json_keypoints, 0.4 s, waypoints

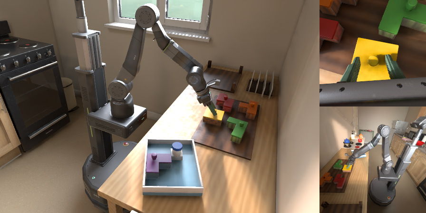R 601 86 868, 52 19 -83, 35 -94 0, 52. Base. Camera 765 -932 1487, -37 77 -52, 89 45 3
{"arm": {"points": [538.9, 62.9, 968.4, 588.7, 119.5, 868.4, 613.7, 51.9, 868.5]}, "base": [0.0, 0.0, 0.000]}

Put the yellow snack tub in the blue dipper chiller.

{"arm": {"points": [539.5, 62.8, 967.7, 596.4, 100.6, 867.8, 607.5, 70.5, 867.8]}, "base": [0.0, -0.1, 0.000]}
